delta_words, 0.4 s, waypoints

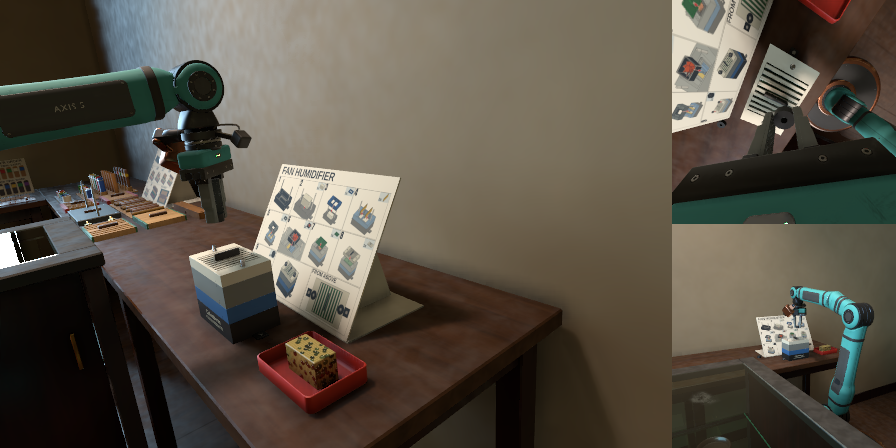R -240 181 787, 0 100 -1, -21 -1 -98, 26. Camera 407, -3 27 96, 100 10 0

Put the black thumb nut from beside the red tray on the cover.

R left 36 down 48 away 66 ccw 30 close 26
